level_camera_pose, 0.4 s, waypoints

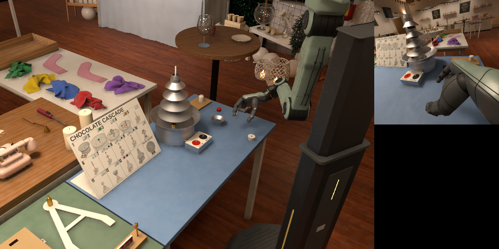R 318 987 1544, -42 72 -56, -80 0 60, 43, tips 20 13 149, 20 99 150, 8 53 89, -13 48 79. Base. Camera 1113, 2 56 83, 100 -3 0
R580747636458572444420500560043t500500500i500500500m500500500r500500500 B500500500

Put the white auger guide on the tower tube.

R598762633459572444419500559043
